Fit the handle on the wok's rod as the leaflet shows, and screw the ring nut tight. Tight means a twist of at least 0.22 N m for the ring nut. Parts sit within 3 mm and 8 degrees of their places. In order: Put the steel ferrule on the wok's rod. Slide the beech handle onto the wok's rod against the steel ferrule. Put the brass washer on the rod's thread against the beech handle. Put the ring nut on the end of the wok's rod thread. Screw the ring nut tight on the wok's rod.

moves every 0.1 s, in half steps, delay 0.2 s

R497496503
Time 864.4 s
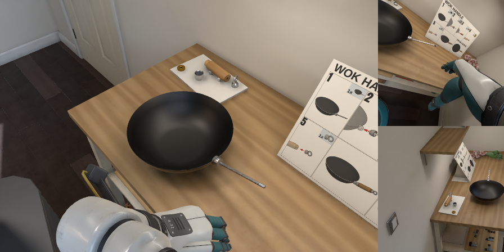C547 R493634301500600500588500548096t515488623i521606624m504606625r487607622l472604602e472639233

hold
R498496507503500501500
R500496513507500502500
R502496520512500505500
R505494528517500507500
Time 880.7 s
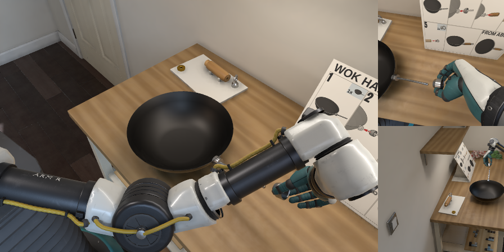C547 R545649336443580517577545544026t515526624i521566626m504568625r488561622l472563609e477620308

Rt501518495
hold
hold
hold
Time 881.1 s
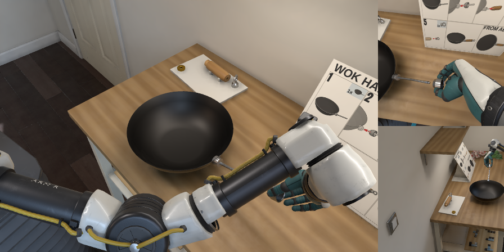C547 R544650336443580519578546543026t515526624i521566626m504568625r488561622l472563609e476621304

hold
R492496501
hold
R492496501
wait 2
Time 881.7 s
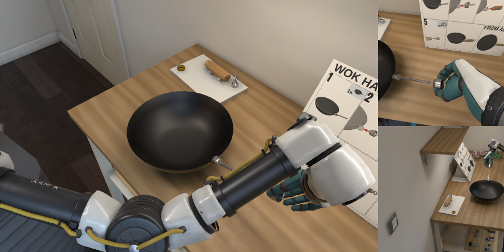C547 R543650336443580519578546543026t515526624i521566626m504568625r488561622l472563609e475622303

hold
R492498502504502501500
R487498506508504504500
R485500507
R484502509505502503500
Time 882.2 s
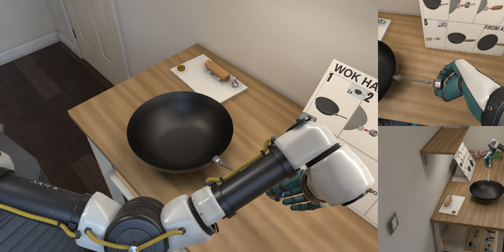C547 R543651337442579520578546543026t515526624i521566626m504568625r488561622l472563609e475622302

R485504511503502501500
R481502514
R473508526
R462514538
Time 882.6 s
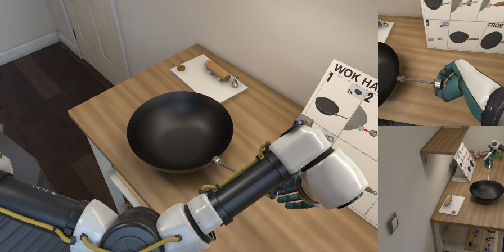C547 R541652339441577523578546543026t515526624i521566626m504568625r488561622l472563609e474622298

R453520551
R447522557
R444524560
R444526560
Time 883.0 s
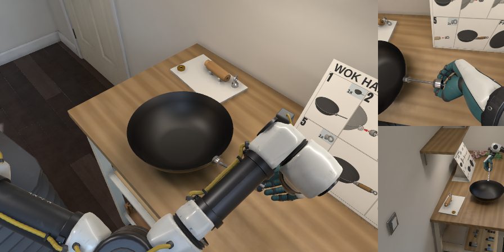C547 R534655347441577523578546543026t515526624i521566626m504568625r488561622l472563609e471623292

R446524559
R449524556
R458518545
R467514536
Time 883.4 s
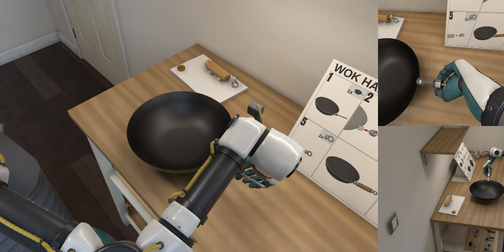C547 R525660357441577523578546543026t515526624i521566626m504568625r488561622l472563609e469624287

R478506522
R487502513
R493498504
hold
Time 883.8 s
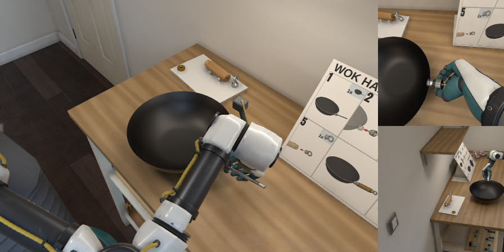C547 R518664365441577524578546543026t515526624i521566626m504568625r488561622l472563609e468628288

Rt502517496
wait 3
Rt502513497i499492498m500494498
Rt500504499i500497499m500498499
Rt500499500i500501500m500501500r500501500l500501500
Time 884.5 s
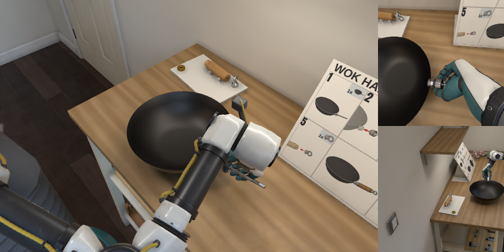C547 R518664365441577524578546543026t515526624i521566626m504568625r488561622l472563609e468628288

Rt500497500i500503500m500503500r500504500l500504500
Rt500495500i500505500m500505500r500506500l500506500
Rt500484500i500517500m500511500r500515500l499518501
Rt500487500i500514500m500513500l499518500
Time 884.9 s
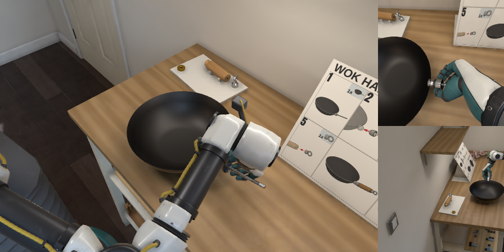C547 R518664365441577524578546543029t515525624i521568626m504569626r488562622l472564609e468628288

Rt500491500m500509500r500511500l501514499
Rr500509500l501506499
hold
hold
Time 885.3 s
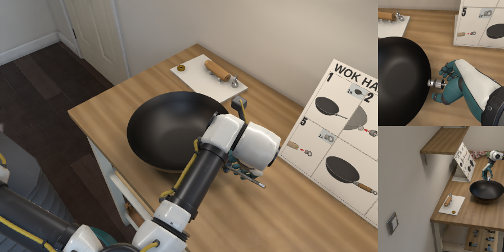C547 R518664365441577524578546543057t515511624i521583626m504582626r488577622l472583610e468628288

hold
R498494501
R501488502
R506478504
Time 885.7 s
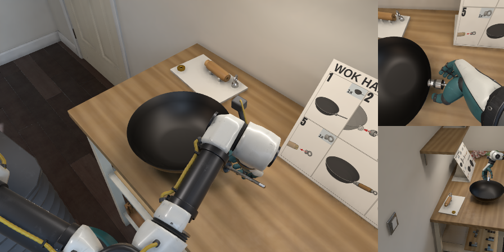C547 R518664365441577524578546543058t515510624i521583626m504583626r488583622l472586609e468628288

R514462510
R521448519499500498500
R523448539499498492500
R523458564499496484500
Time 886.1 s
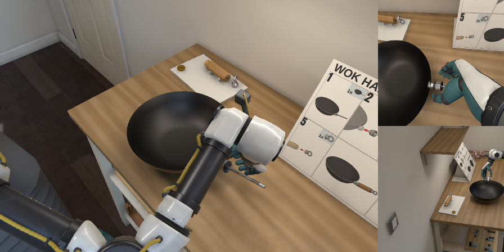C547 R520659366441577524578546543058t515510624i521583626m504583626r488583622l472586609e469630291

R521474598497492472500
R518486622497492463500
R515494638495490459500
R514496642495490458500i500499500
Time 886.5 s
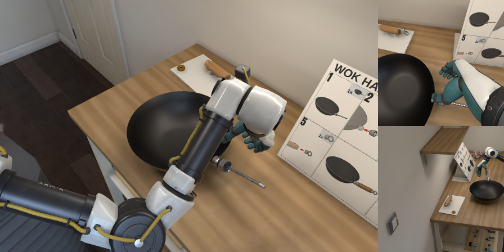C547 R526653379451584521582536545058t515510624i521583626m504583626r488583622l472586609e471638311

R515496640497490457500
R515498640496490455500
R517500637496492455500
R515500640496492455500
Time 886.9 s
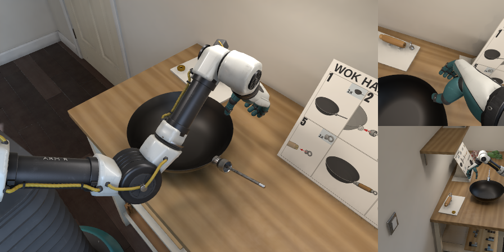C547 R530653406473595517585515550057t515510624i521583626m504583626r488583622l472586609e465643344

R516500636496492455500
R516500627497490459500
R512500597498492467500
R506500565501496477500
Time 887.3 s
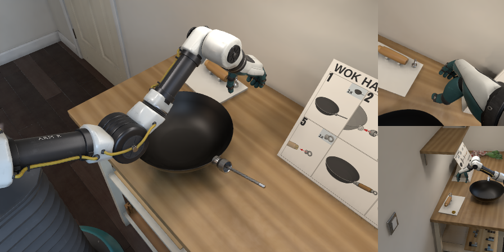C547 R535653432499599513584493554057t515510624i521583626m504583626r488583622l472586609e456639367

R503500530501498485500
hold
hold
hold
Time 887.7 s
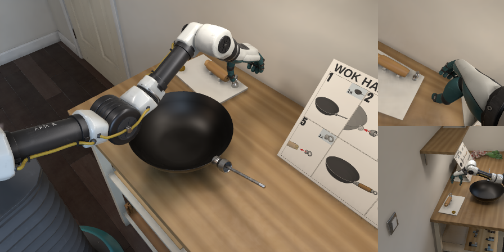C547 R537654444511598513580483557057t515510624i521583626m504583626r488583622l472586609e452633376

R496496499
B502503500
B507513500
B514527500
B521540500
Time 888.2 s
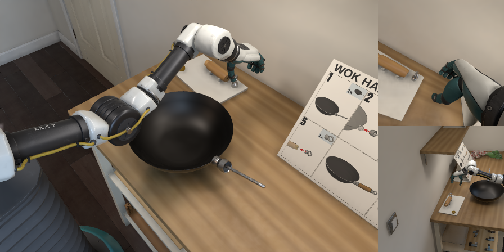C547 R537654444513598514580482557057t515510624i521583626m504583626r488583622l472586609e451634376

B526549500
B528553500
B527552500
B523544500
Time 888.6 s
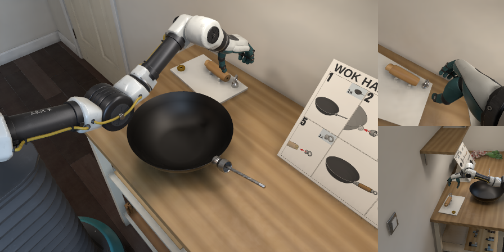C547 R530653459513598513580482557057t515510624i521583626m504583626r488583622l472586609e444634391

B517533500
R503496489 B509519501
hold
hold
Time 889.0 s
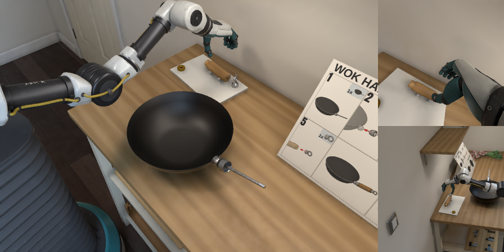C547 R520654479513598513580482557057t515510624i521583626m504583626r488583622l472586609e435634409

hold
hold
hold
hold
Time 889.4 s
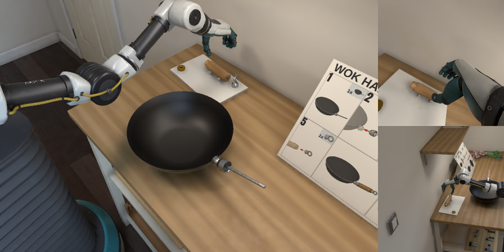C547 R520653478513598514580482557057t515510624i521583626m504583626r488583622l472586609e434634411

hold
hold
hold
hold
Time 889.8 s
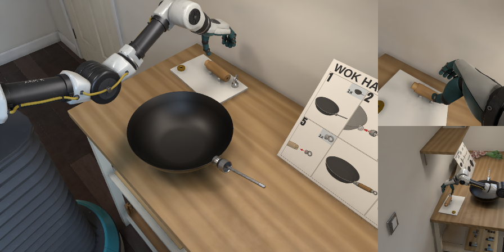C547 R520654480513598513580482557057t515510624i521583626m504583626r488583622l472586609e434634411

hold
R496506501
R496518501
R496538501
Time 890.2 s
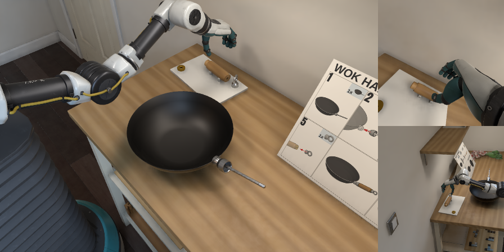C547 R520654479513598513580482557057t515510624i521583626m504583626r488583622l472586609e434634411

R496550501
R496548501
R496532501498500501500
R496512501
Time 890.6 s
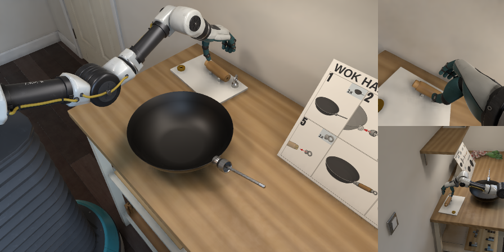C547 R520660480513598513580482557057t515510624i521583626m504583626r488583622l472586609e434636411

R496502501500500500500
hold
R497496499
hold
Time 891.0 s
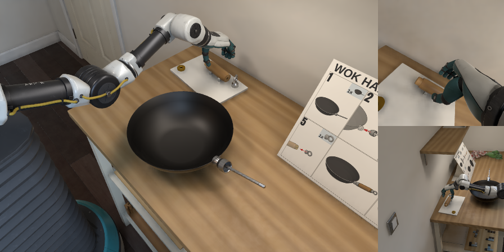C547 R520665480512598512580483557057t515510624i521583626m504583626r488583622l472586609e433637411

hold
hold
R499496498
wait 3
R497506497
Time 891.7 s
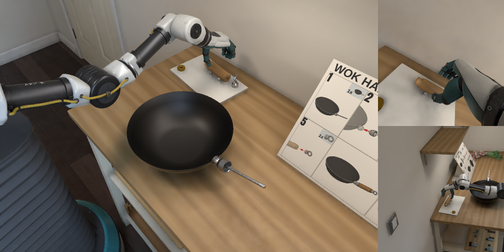C547 R520665480512598513580483557057t515510624i521583626m504583626r488583622l472586609e433636411

R498516494
R498534494
R499542496500502500500
R497542497
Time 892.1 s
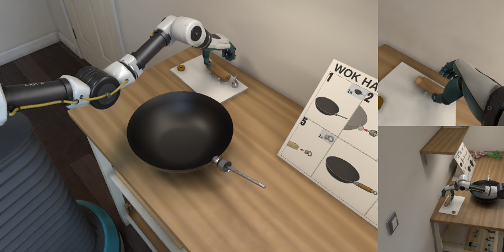C547 R520667479512598513580483557057t515510624i521583626m504583626r488583622l472586609e433637410

R496532499
R496520499
R496512499
hold
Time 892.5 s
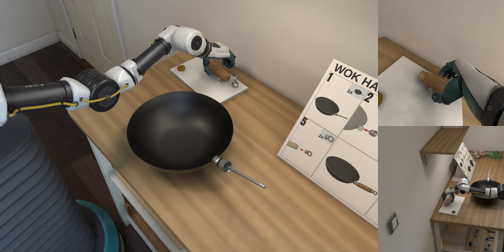C547 R521676479512598513581483557057t515510624i521583626m504583626r488583622l472586609e433639409

hold
hold
Rt500506500i500495500m500494500r500494500l500495500
Rt500512500i500489500m500488500r500488500l500489500
Rt500512500i500488500m500487500r500488500l500489500
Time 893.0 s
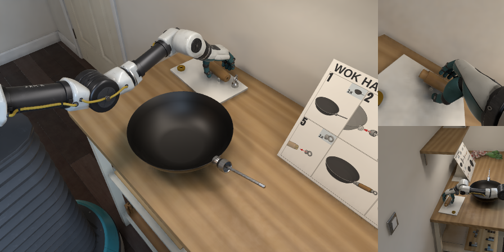C547 R521677479512598513581483557057t515510624i521582626m504583626r488583622l472586609e432639409

Rt500511500i500487500m500487500r500487500l500490500
Rt500509500i500493500m500494500r500494500
Rt500499500i500498500m500499500l500494500
R496498499t501512497i500494498m500497498r500497499l500494500
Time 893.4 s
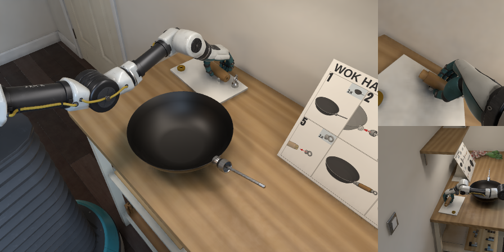C547 R521677479512598513581483557032t515522625i521569626m504569626r487570622l472572610e432639409

Rt502524493i500488496m501494497r500495498
Rt503532489i499484495m501491497
Ri499484495m501491497
Rt503532489i499481495m500489497l500497500
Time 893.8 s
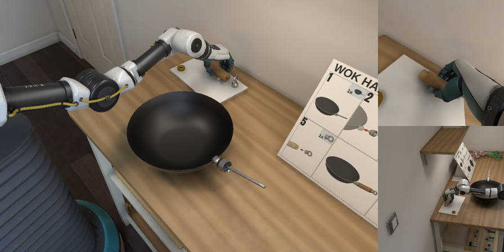C547 R521677479512598513581483557030t515523624i521568625m504569625r487569622l472566610e432639409

hold
Rt502531489
Rt502530489i500482494l501498499
R497494499t502526491i500484495m501491497r501496499l501499499
R497488497t501524492i500485495m501492497r501497499
R496478499t501523493i499486496
R496464499
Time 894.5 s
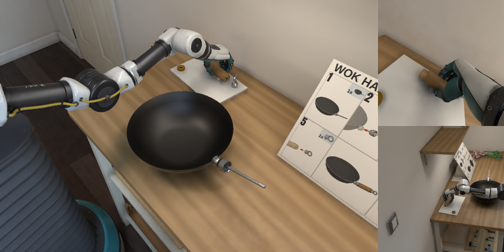C547 R521677479512598513581483557029t516524624i521568626m504568626r487568622l472563609e432639410

R496452499t501526492
R497442499
R497442499t501527492i500485496
R497446499
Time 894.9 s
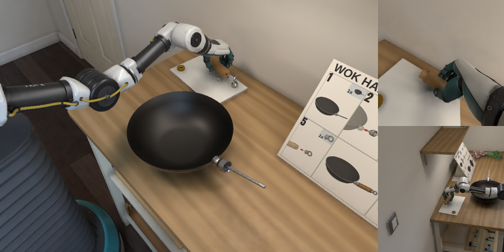C547 R520671479512598513581483557029t516523624i521568626m504568625r488568621l473563609e433639410

R497462499
hold
hold
hold
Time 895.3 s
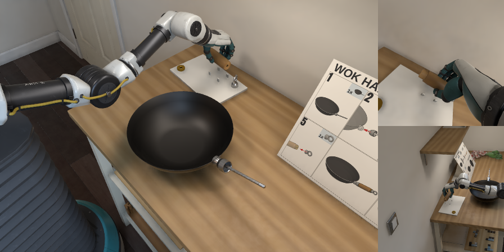C547 R521663479512598513581483557029t516523624i522568626m504568625r488568621l473563609e434636410

Rt501525493i499486496r500498500
R496492499
R496482499
R496466499
R496440499
